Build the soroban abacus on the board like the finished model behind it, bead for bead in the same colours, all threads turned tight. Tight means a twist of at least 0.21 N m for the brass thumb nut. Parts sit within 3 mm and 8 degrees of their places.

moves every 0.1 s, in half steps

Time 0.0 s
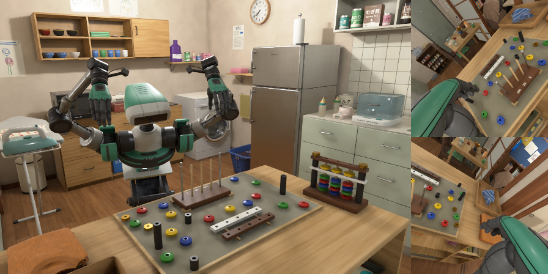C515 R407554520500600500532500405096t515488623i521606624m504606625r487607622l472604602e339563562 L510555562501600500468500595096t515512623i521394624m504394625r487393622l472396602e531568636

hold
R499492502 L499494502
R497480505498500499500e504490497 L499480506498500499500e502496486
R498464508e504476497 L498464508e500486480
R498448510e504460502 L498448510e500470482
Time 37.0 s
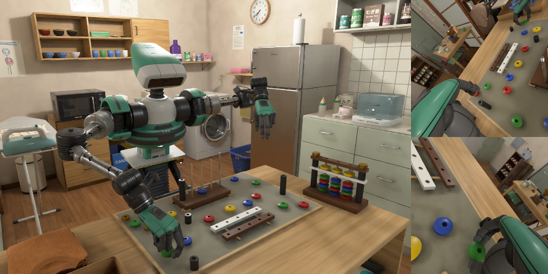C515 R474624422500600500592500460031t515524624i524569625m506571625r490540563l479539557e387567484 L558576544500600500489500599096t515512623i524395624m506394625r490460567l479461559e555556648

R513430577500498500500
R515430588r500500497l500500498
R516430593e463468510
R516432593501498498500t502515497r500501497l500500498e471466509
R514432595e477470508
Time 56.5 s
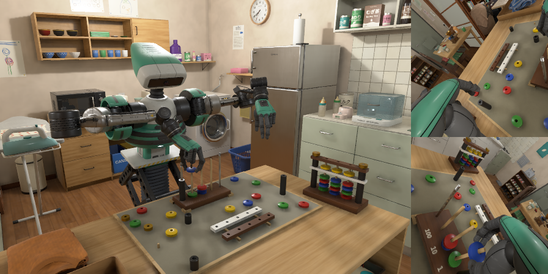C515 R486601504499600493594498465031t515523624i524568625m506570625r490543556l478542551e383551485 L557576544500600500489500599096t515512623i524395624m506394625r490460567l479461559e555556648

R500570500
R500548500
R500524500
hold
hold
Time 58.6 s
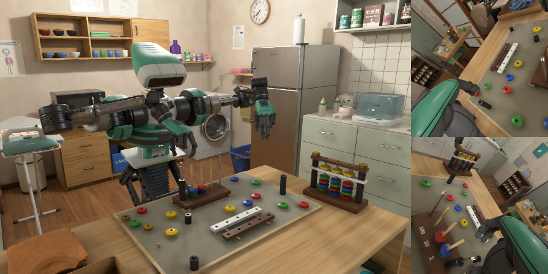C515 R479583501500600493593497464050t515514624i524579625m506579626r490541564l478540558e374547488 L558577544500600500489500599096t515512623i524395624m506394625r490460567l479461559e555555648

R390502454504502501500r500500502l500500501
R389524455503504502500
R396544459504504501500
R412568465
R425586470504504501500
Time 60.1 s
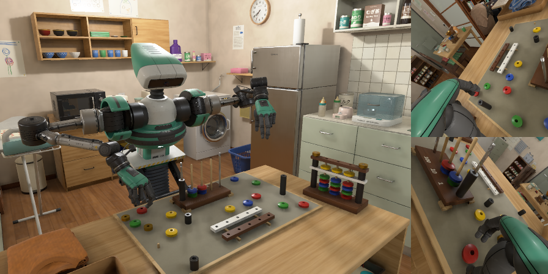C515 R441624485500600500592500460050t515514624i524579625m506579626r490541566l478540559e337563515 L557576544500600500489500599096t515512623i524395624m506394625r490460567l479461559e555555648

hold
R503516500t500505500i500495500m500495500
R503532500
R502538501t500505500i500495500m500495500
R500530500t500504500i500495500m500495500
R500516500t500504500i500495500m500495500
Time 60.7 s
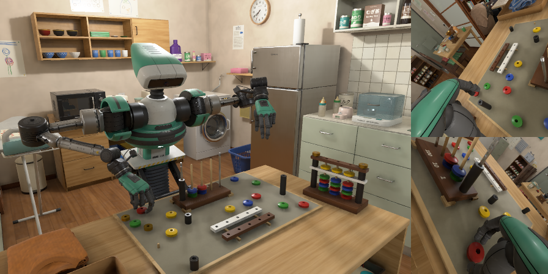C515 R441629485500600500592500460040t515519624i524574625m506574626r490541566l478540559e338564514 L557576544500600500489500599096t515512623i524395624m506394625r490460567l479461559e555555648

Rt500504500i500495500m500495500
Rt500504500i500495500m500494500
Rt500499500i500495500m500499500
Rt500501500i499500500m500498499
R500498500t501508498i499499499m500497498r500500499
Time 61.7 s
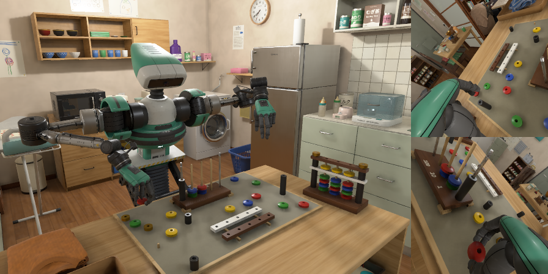C515 R443619486500600500592499460031t515523624i524568625m506569625r490541562l479540556e338563514 L557576544500600500489500599096t515512623i524395624m506394625r490460567l479461559e555555648

R549398518502498501500t501514497i499493498r500500497l500500498
R555398523502498501500l500500498
R558398523r500500497l500500498e555472442
R561402525500496500500r500501497l500501498e562460443 Le499496502
R567406527e572452443 Le499500502
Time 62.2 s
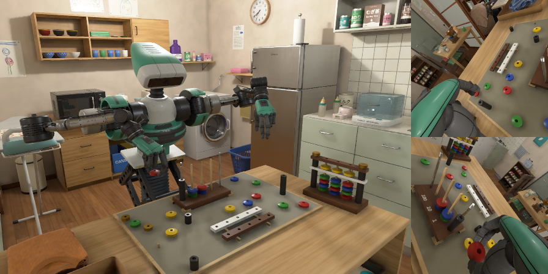C515 R456593491500600500592500462031t515522624i524568625m506569626r490540558l479540553e349557501 L558576544500600500489500599096t515512623i524395624m506394625r490460567l479461559e555555649

R578424533500496500500
R591438535r500501499l500501498e598452445 Le502502501
R600460539501498498500e604454453
R600480539501498498500e606462461
R581514535r499501499e587482472
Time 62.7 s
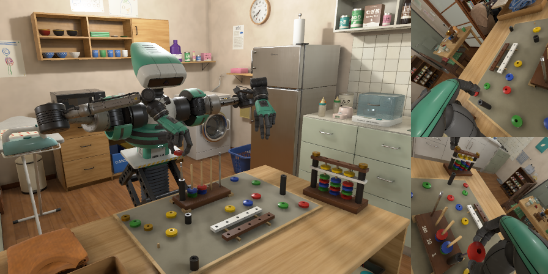C515 R478581500499600500593501464031t515522624i524568625m506569626r490542557l478542551e374546488 L557577544500600500489500599096t515512623i524395624m506394625r490460567l479461559e555556648

R558536525e561498481
R528548513e529508491
R509540504
R500522500
hold
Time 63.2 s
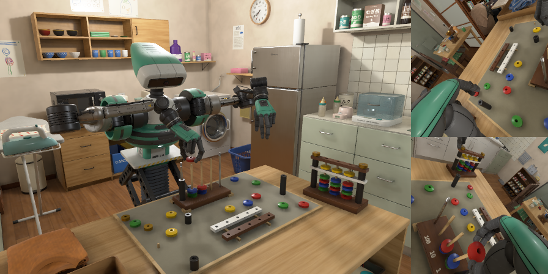C515 R486589503500600500593500464031t515522624i524568625m506569626r490543556l478542551e382547486 L557576544500600500489500599096t515512623i524395624m506394625r490460567l479461559e555556648

hold
R499500502500498500500
hold
hold
hold
R501504498
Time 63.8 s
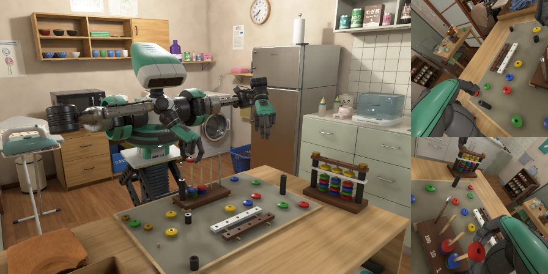C515 R486589503500600500594500465031t515522624i524568625m506569626r490543556l478542551e382547486 L557576544500600500489500599096t515512623i524395624m506394625r490460567l479461559e555556648

R501508498
R501510498
R500510500
R500512500
R499516502
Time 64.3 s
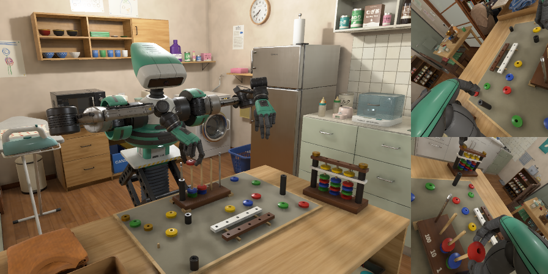C515 R487592503500600500594500465031t515522624i524568625m506569626r490543556l478542551e382548486 L557576544500600500489500599096t515512623i524395624m506394625r490460567l479461559e555556648

R499532502
R499550502
R500572500
R500580500e501528496
R500570500e502522497
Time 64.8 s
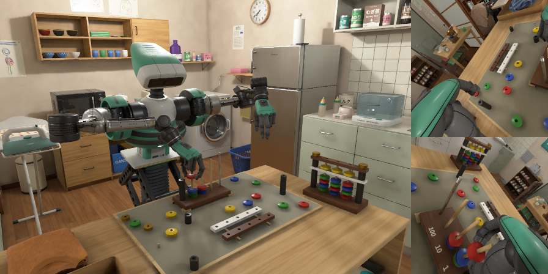C515 R487607503500600500594500465031t515522624i524568625m506569626r490543556l478542551e382553485 L557576544500600500489500599096t515512623i524395624m506394625r490460567l479461559e555556648

R499548502
R499524502
hold
R500500500
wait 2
R500500500t500507499i499497500m500496499
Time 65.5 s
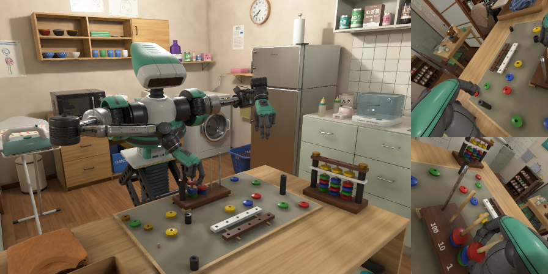C515 R486612503500600500594500465031t515522624i524568625m506569626r490543556l478542551e382556485 L557576544500600500489500599096t515512623i524395624m506394625r490460567l479461559e555556648

Rt500501500i500500501m500499500
R500502500t500499500i500501500m500501500
Rt500499500i500502500m500502500
Rt500498500i500502499m500502500
R500496500t500497500i500503500m500503500
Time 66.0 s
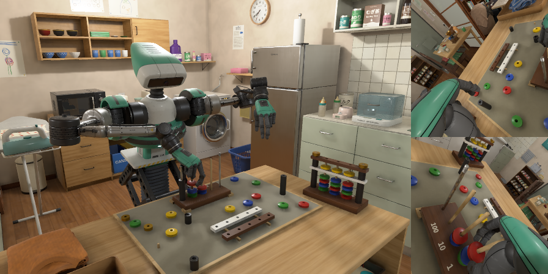C515 R487612503500600500594500465035t515520624i524570625m506571626r490543556l478542551e382556484 L557576544500600500489500599096t515512623i524395624m506394625r490460567l479461559e555556648

R500482500t500492500i500509500m500509500r500500503l500498503
R500464500t500495500m500508499r500499504l500499503
R500434500r500498507l501498506
R500408500l500500504
R498392499500498500500r500501504e492456507
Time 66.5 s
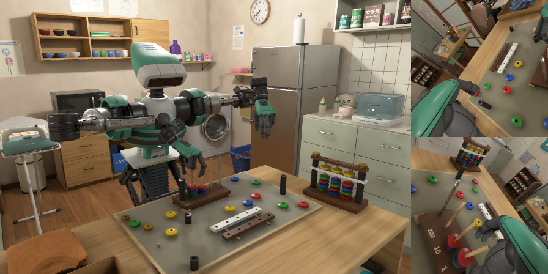C515 R487601503500600500594500465050t515514624i524579625m506580625r490541562l478540556e382552485 L557576544500600500489500599096t515512623i524395624m506394625r490460567l479461559e555556648

R494394495500494500500r500500502l500500502e491456508
R477416481500490500500r500500502
R457446464500484500500r500499502
R434482444500478500500l501500501
R420512434500472500500
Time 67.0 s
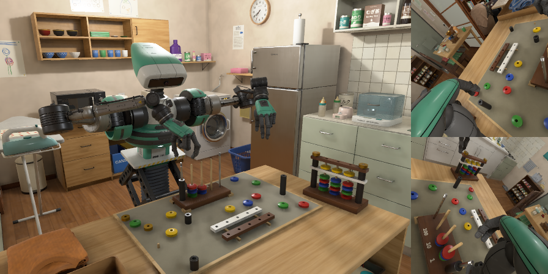C515 R479583497500600500597500475050t515514624i524579625m506580625r490541565l478540558e372549489 L558576544500600500489500599096t515512623i524395624m506394625r490460567l479461559e555556648

R416534428500468500500
R417548431499466502500l500499501
R421558435499466502500
R425564437499464502500
R429568438499464502500
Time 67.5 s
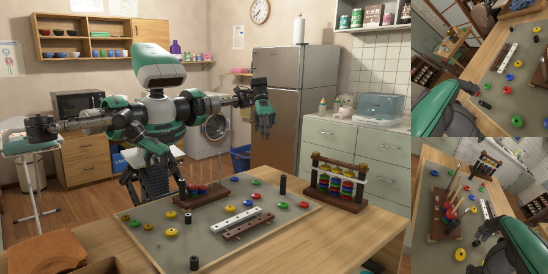C515 R459595480500600500600500504050t515514624i524579625m506580625r490540566l478539559e354558497 L557576544500600500489500599096t515512623i524395624m506394625r490460567l479461559e555556648

R428568439499464502500
R428570439499466502500
R431570442499470502500
R444576454500474500500
R464580468500478500500
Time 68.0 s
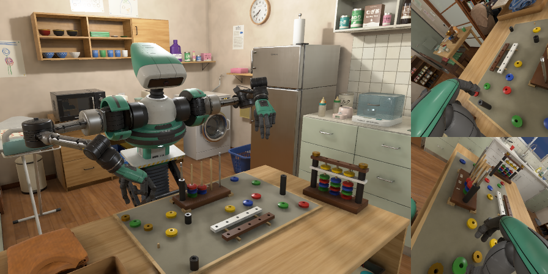C515 R443611467500600500596500528050t515514624i524579625m506580625r490540566l478539559e350562500 L557576544500600500489500599096t515512623i524395624m506394625r490460567l479461559e555556648

R481570486499486502500
R494550495e508502493
R500524500e501496498
R500506500498500499500
hold
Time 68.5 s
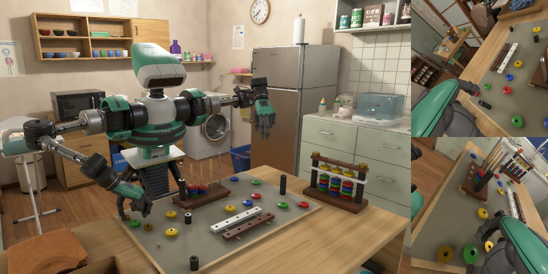C515 R440624464500600500593500536050t515514624i524579625m506580625r490540566l478539559e351563499 L557576544500600500489500599096t515512623i524395624m506394625r490460567l479461559e555556648

hold
hold
R502516501t500505500i500495500m500495500
R503532502
R502538501t500505500i500495500m500495500
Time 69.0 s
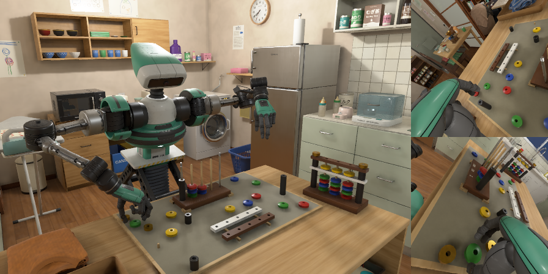C515 R440627464500600500593500536042t515518624i524575625m506576625r490540566l478539559e352563499 L557576544500600500489500599096t515512623i524395624m506394625r490460567l479461559e555556648

R501528498t500504500i500495500m500495500
R500516500t500504500i500495500m500495500
Rt500504500i500495500m500495500
Rt500504500i500494500m500495500
Rt500500499i499494500m500498500
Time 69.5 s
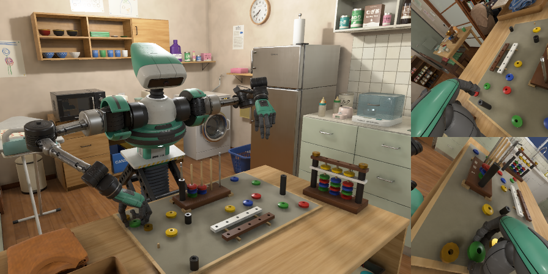C515 R440630464500600500593500536033t515521625i524568626m506570625r490540566l478539559e352564499 L557576544500600500489500599096t515512623i524395624m506394625r490460567l479461559e555556648

Rt500504499i499498499
R500498500t501510498i499497499m500497499r500500498l501500499
R500484500t502516497i499496498m500495498r500500497l501500497
R502466501500502500500t502516497i499494499m500494498
R508438506500508500500t501515497i499492498m500493498r500500497
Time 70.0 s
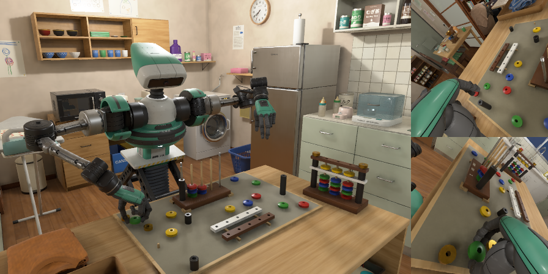C515 R440626464500600500594500535031t515523624i524569625m506570625r490540563l479539557e352564499 L557576544500600500489500599096t515512623i524395624m506394625r490460567l479461559e555556648

R517418515500514500500r500500497l501501498
R530408527500520500500l501501498
R544410538500524500500r500500497l501501498
R552410544500528500500l500500498
R556412546500530500500r500501497l500500498
